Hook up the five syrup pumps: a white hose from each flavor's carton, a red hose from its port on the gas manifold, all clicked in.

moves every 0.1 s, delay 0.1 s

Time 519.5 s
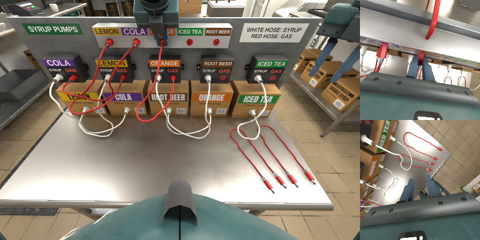C546 R584544330500600500571500430031e622509269 L486544381501585553600500499012e428502304 E500546

L501501499501500500500
L501501498
L501501498500500500500
hold
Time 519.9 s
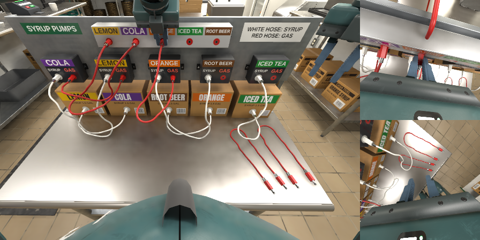C546 R584545330500600500571500430031e622509268 L486544380500584554600500499012e428502303 E500546

hold
L500501498499500500518
hold
L500500499500500500500
hold
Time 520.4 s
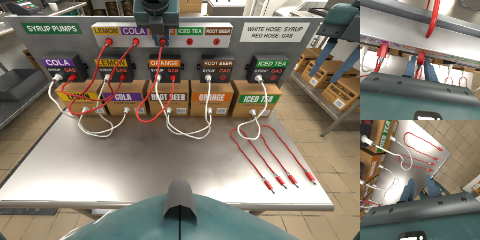C546 R584545330500600500571500430031e622509268 L486544380500584554600500499030e428502303 E500546

hold
hold
L500497498
L500492495
L500483489
